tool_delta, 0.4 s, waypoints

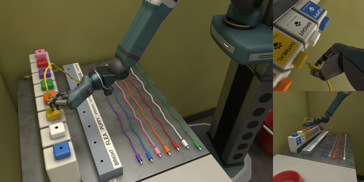R -263 511 566, -96 25 12, -13 -3 -99, 3, tips 17 34 124, 16 58 126, 6 45 63. Base. Camera 726, 1 64 77, 100 -1 0

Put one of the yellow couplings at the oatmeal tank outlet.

R508498502501500497497t499512497i502488496m500500500 B500500500
